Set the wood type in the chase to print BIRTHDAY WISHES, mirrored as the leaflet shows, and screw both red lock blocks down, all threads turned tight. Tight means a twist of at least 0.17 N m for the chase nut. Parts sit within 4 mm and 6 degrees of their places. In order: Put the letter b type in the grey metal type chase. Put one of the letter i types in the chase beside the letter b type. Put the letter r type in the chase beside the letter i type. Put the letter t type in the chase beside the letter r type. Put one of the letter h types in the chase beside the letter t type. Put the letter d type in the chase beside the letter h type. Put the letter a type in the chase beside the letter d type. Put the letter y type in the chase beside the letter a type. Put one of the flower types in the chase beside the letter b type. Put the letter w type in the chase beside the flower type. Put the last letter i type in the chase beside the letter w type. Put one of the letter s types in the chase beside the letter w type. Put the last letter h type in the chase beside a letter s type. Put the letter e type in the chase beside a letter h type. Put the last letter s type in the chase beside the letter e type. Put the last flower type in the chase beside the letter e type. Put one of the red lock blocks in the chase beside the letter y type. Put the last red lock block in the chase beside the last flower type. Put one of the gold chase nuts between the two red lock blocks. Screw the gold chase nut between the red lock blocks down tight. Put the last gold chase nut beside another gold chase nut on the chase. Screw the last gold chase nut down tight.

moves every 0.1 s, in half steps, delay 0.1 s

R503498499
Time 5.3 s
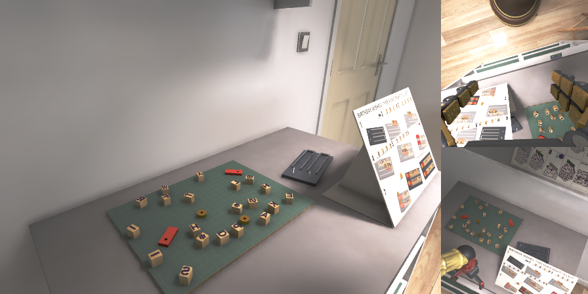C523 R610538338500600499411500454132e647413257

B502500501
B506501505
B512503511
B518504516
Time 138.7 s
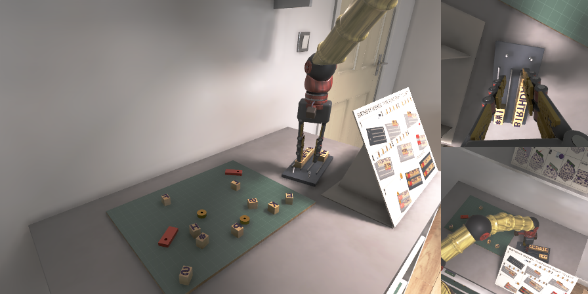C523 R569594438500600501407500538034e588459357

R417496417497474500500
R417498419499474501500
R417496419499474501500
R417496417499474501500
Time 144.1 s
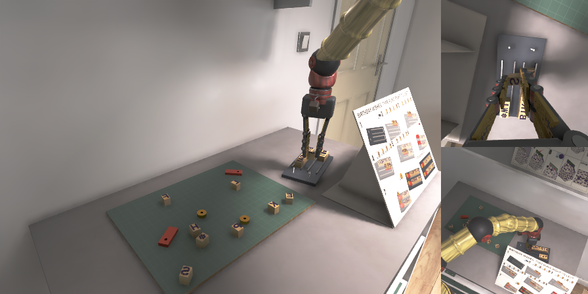C523 R578592446500600499412500548024e591461359

R551506545504516498500
R531504526503510497500
R512500508501504499500
hold
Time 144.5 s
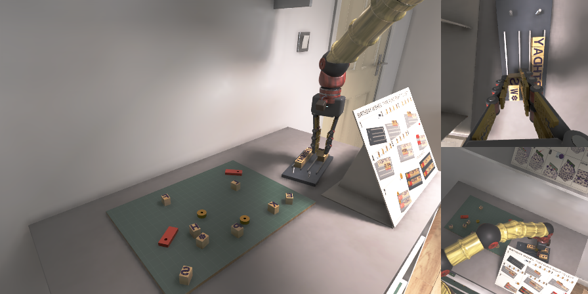C523 R588593455500600500418500557024e597469365

R500496497
hold
hold
R498506496
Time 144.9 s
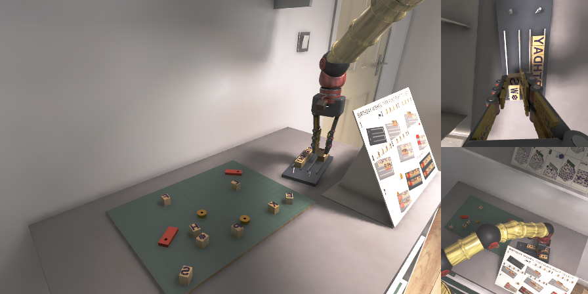C523 R588594455500600500418500557024e597469365

R498514496500502500500
R498518496
R500514497
R501508496
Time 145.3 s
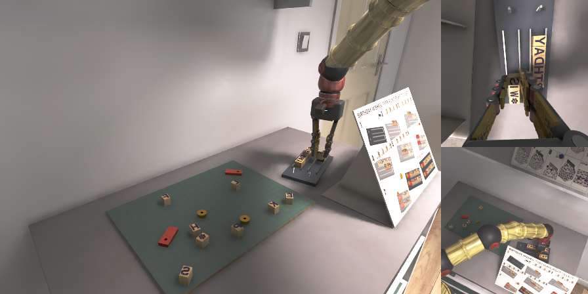C523 R587597455500600499418500558024e597471366

R503502494
R503502494
R501506496
R501508499
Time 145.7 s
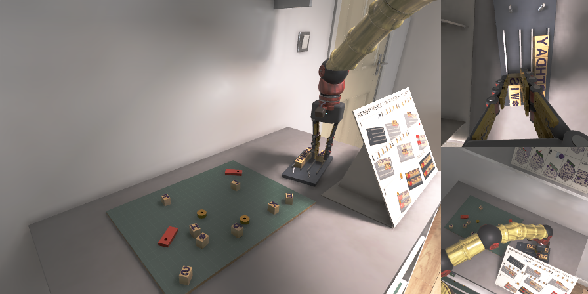C523 R588599454500600500418500558024e597472366

R501506501
hold
R503496500
hold
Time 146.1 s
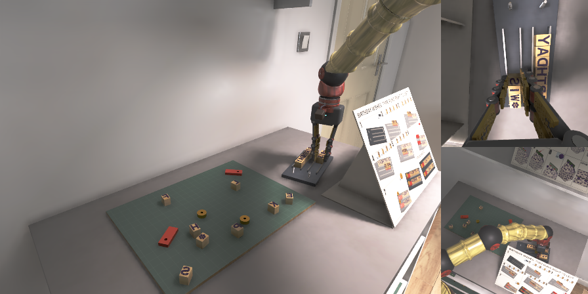C523 R588601455500600499418500558024e597473367

hold
hold
R500496497501500501510
hold
hold
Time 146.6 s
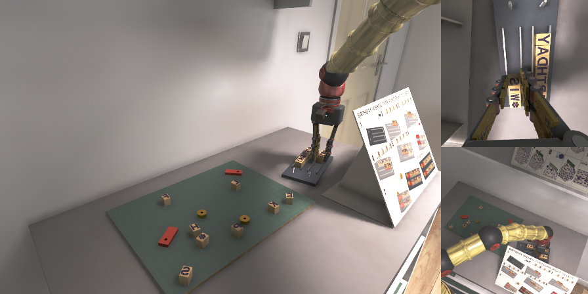C523 R588601455500600500418500558024e598473367

hold
hold
hold
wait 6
R500488497
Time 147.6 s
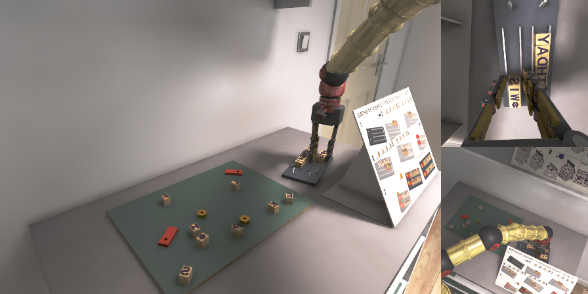C523 R588601455500600500418500558034e598473367

R498480496501500499494
R497472494
R491470489500498500500
R475470477500492500500
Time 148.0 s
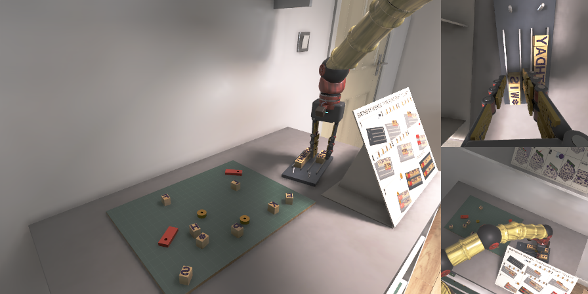C523 R588597454500600500418500558032e597471366

R458478460500486500500
R433488440500478500500
R414492425499472499500
R404496416499470499500
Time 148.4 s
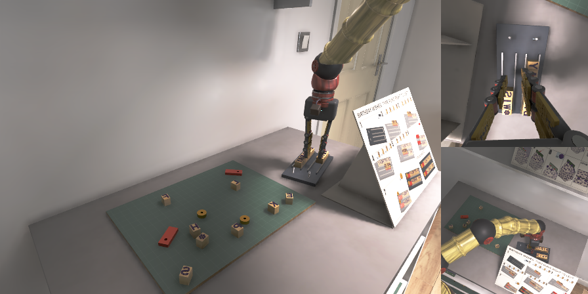C523 R579594447500600501413499549028e593464361

R402496414499468501500
R402496414499468501500
R402496414499468501500
R401496413499470501500
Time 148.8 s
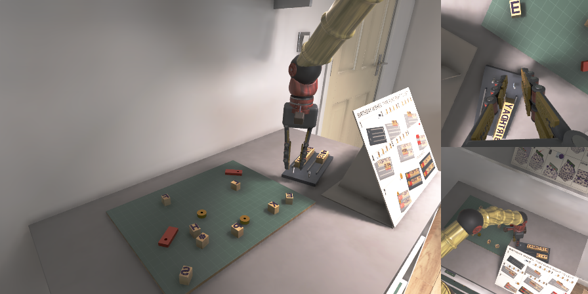C523 R555594427500600501403500525028e582456352

R401496413499470501500
R399496414499468501500
R401498413499468501500
R401498413499468501500
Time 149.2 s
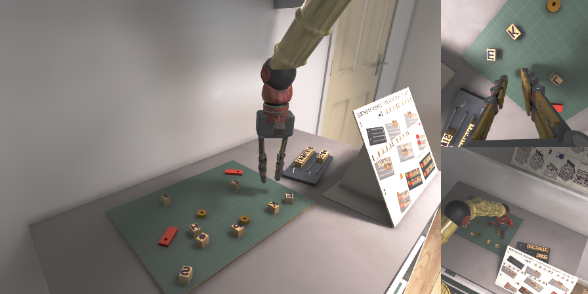C523 R533594408500600501400500501028e570451342

R402494414499468501500
R401496413499470501500
R399496414499470501500
R401496416499468501500
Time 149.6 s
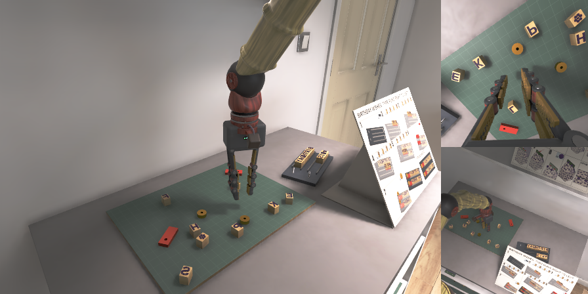C523 R512594390500600501402500478028e559449333

R404498416499468501500
R413498424499472501500
R424498435499476501500
R447498454499482501500
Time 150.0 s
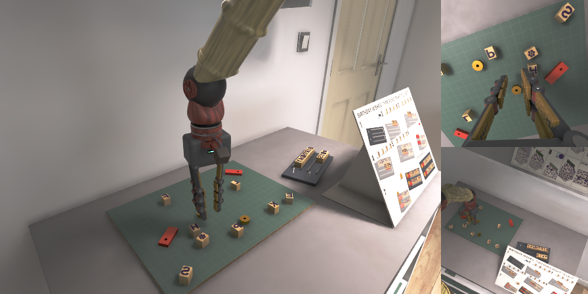C523 R492594373500600501410501457028e548450323

R471500473499490501500
R490498490
R499496499
hold
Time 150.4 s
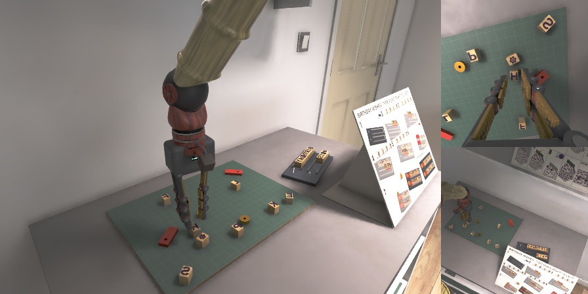C523 R485594367500600500413500451028e544451320

hold
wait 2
R504498501
R506498503
hold
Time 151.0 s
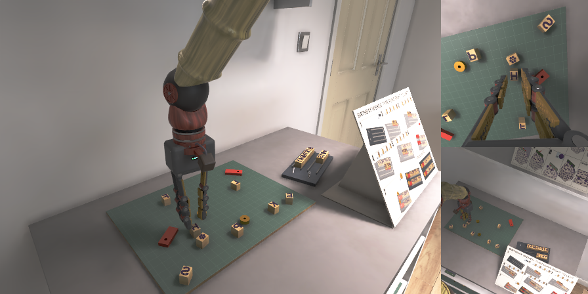C523 R485594368500600500413500451028e544451320

hold
hold
R500506500
R500516500
R501526501
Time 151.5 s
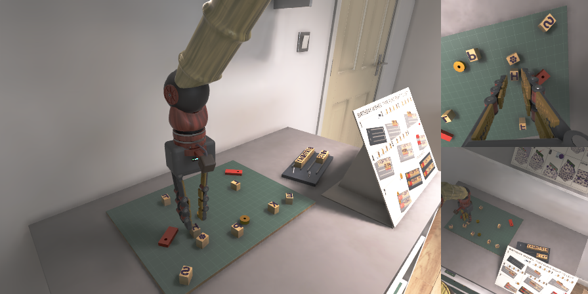C523 R485596368500600500413500451028e544452320

R501528501
R503524500
R503514500
hold
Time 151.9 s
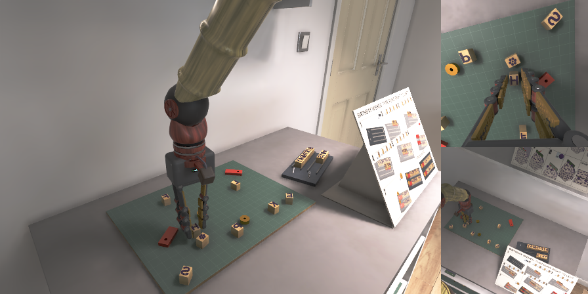C523 R485601368500600500413500451028e542455322

hold
R503496500500500500487
R503498500
hold
hold
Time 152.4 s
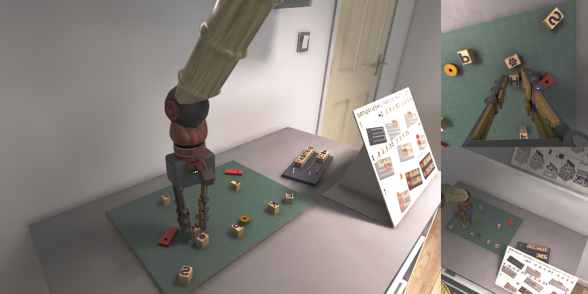C523 R485602368500600500413500451028e541456322

hold
hold
hold
R503496500500500500496
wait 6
R503494503
R502494507
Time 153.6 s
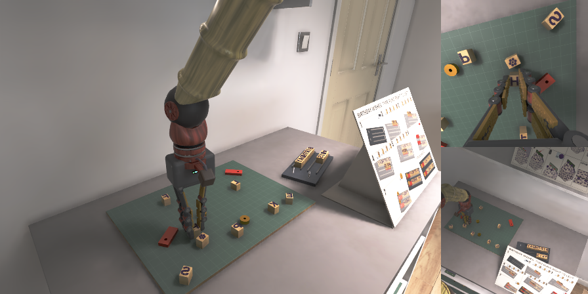C523 R485602368500600500413500451018e541456322

R500494511
R499496513
R500498511
R500500508
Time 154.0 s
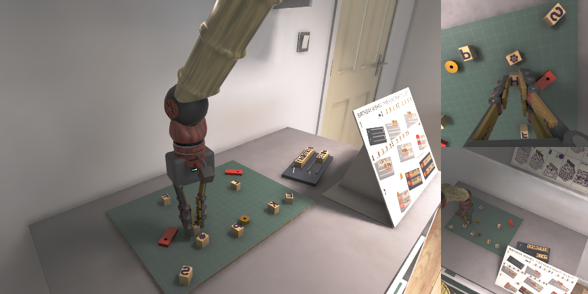C523 R485602370500600500413500451018e541457323

Re489502509
hold
hold
hold
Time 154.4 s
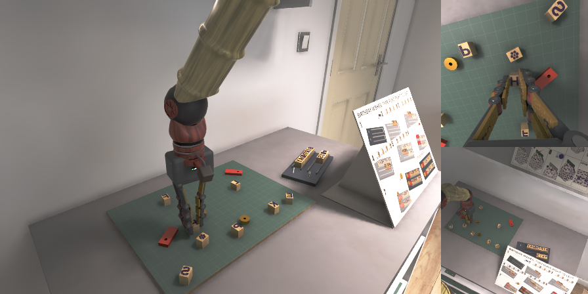C523 R485602371500600500413500451018e541457324

R503496500500500500510
hold
hold
hold
hold
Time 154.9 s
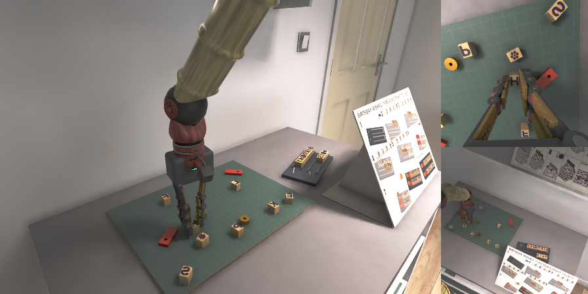C523 R485602371500600500413500451020e541457324

hold
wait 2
R503490500
R503480500500500500506
R503470500500498500500
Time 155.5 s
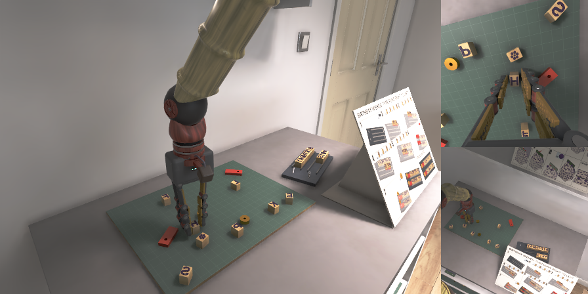C523 R485602371500600500413500451028e541457324

R503466500500490500500
R503468500500474500500
R503476500500456500500
R503486500500436500500
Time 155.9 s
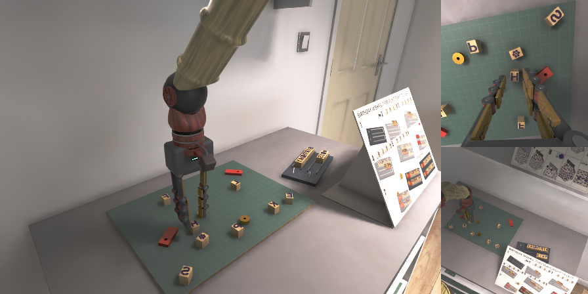C523 R485596371500600500418500443034e543453322

R501492501500422500500
R501496501500414500500
R503498500500410500500
R503498500500408500500
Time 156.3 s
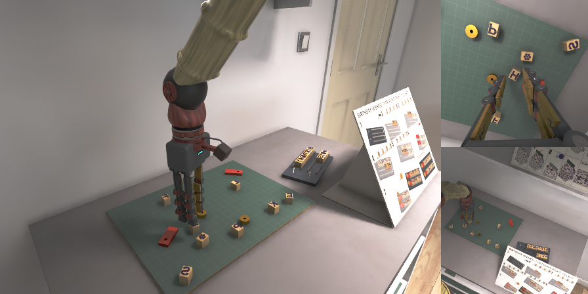C523 R485594371500600500452500412034e543452322

R503496500500410500500
R503496500500420500500
R503496500500432500500
R503496500500450500500
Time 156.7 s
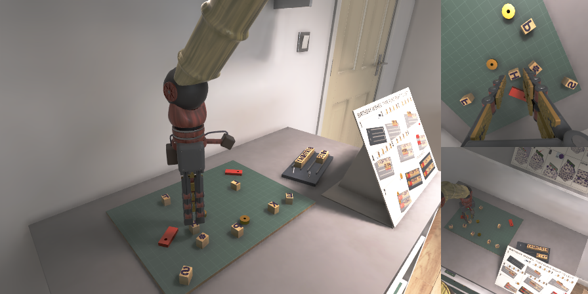C523 R485594371500600500517500402034e543452322

R503496500500470500500
R503496500500486500500
hold
hold
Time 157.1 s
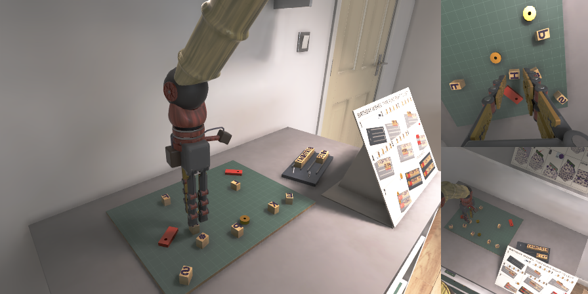C523 R485594371500600500548500412034e543452322

R503506500
R503518500500502500500
R503528500
R503528500
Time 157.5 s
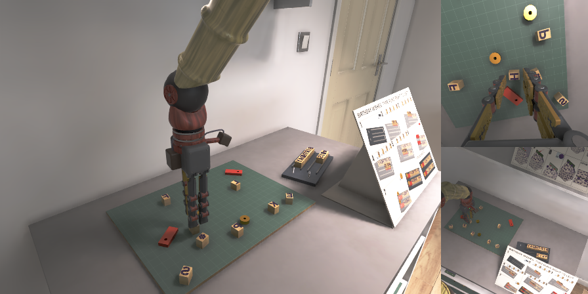C523 R485596371500600500548500412034e543453323

R503522500
R503512500
R503504500
R504500498
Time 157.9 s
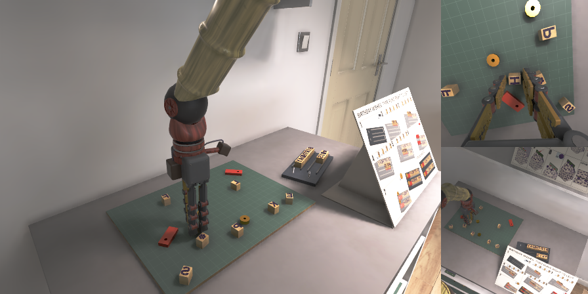C523 R485602371500600500548500412034e541457324

hold
R503498500500500500487
hold
hold
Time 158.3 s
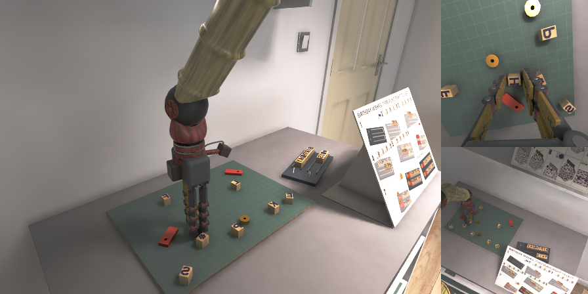C523 R485602371500600500548500412034e541457324

hold
hold
hold
hold
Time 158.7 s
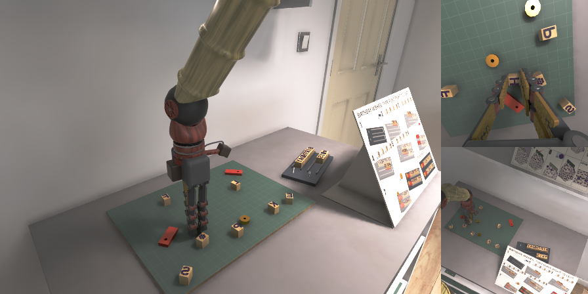C523 R485602371500600500548500412024e541457324

hold
R503496500500500500496
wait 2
R503488500
R503476500
R504464501499502501500
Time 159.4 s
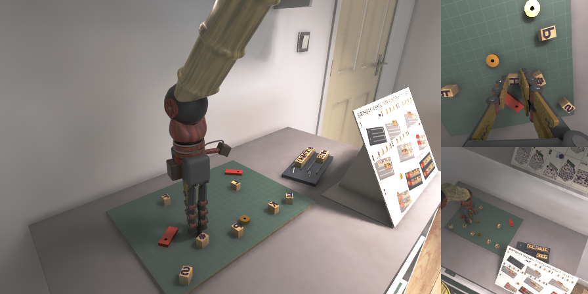C523 R485602371500600500548500412024e541456324

R507456504500506500500
R522456518500516500500
R542462531500530500500
R567476551499548501500
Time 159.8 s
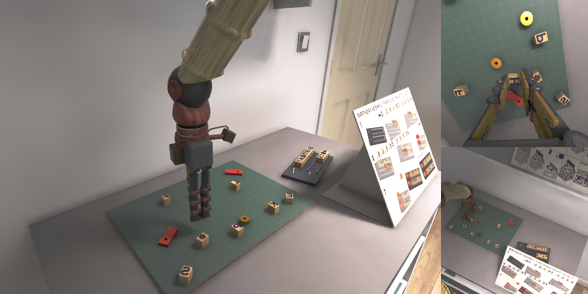C523 R488593373500600500540500408024e545451323

R586488566500562500500
R595496575500570500500
R597496577500574500500
R600498577501576499500
